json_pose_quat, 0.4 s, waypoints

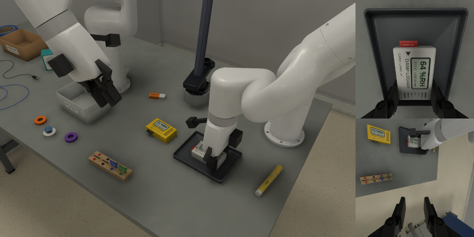R 430 -49 297, -1 50 -87, 18 85 49, 36. L 268 173 31, 0 0 -100, -98 21 0, 54. Camera 826 313 679, -68 -32 -66, -42 91 -1
{"right": {"position": [0.430, -0.049, 0.297], "rotation": [0.026, -0.085, -0.963, -0.256], "gripper": 0.036}, "left": {"position": [0.268, 0.173, 0.031], "rotation": [0.002, 0.630, -0.777, 0.001], "gripper": 0.054}}

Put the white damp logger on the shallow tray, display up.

{"right": {"rotation": [0.025, -0.085, -0.963, -0.256]}, "left": {"rotation": [0.002, 0.630, -0.777, 0.002], "gripper": 0.069}}
